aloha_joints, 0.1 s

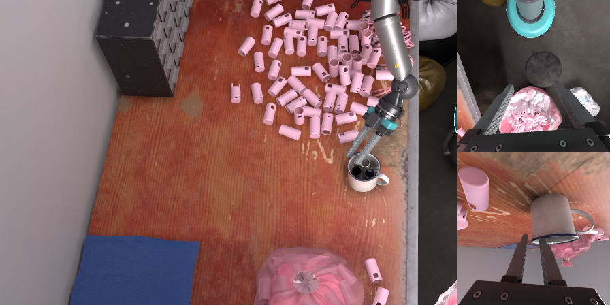R joints 34 90 -66 109 14 -51 110, 406 -525 79, 61 -50 -61, 70 70 13, 22. L joints 100 21 -84 107 102 -96 87, 339 -8 231, 0 0 -100, 0 100 0, 80. Torso joints 150. Camera 1262 -553 1720, -45 -17 -88, -13 98 -12
[1.753, 0.364, -1.473, 1.861, 1.782, -1.675, 1.516, 1.00, 0.597, 1.575, -1.157, 1.907, 0.249, -0.887, 1.928, 0.27, 0.150]

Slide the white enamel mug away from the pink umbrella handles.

[1.753, 0.364, -1.474, 1.861, 1.782, -1.675, 1.516, 1.00, 0.592, 1.562, -1.160, 1.888, 0.239, -0.879, 1.932, 0.27, 0.150]
